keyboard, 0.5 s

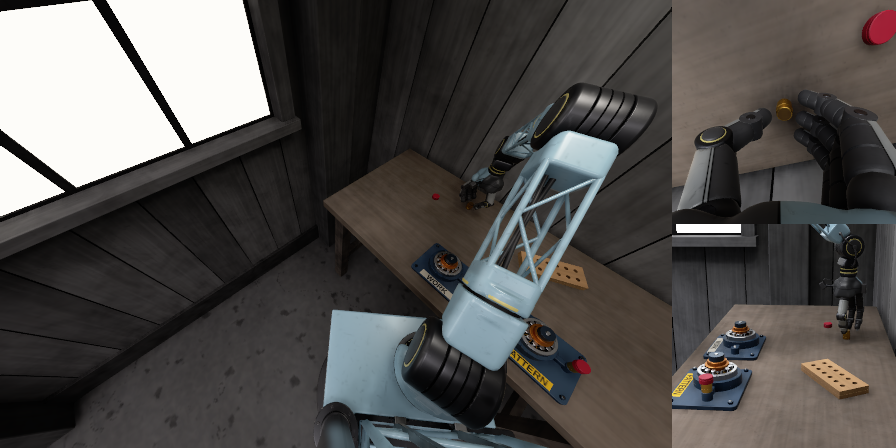R 636 778 692, 0 100 0, -34 0 94, 32, tips 0 -29 176, 30 26 178, 0 27 178, -30 27 178. Base. Camera 1689, 0 81 58, 100 0 0

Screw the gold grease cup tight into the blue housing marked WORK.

> f9 w1 x14 thumb 0 8 0 index 0 -10 0 middle 0 -7 0 ring 0 -7 0
